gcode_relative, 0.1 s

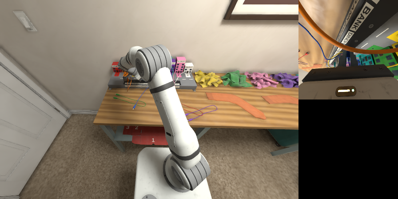R 651 198 70, 32 -54 -78, 87 50 1, 11. Base. Camera 1 151 578, 65 1 -76, 2 -100 0

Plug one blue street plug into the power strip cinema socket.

G91 G1 X-0.3 Y0.2 Z-4.6 A0.0 B0.0 C0.0 S0.5
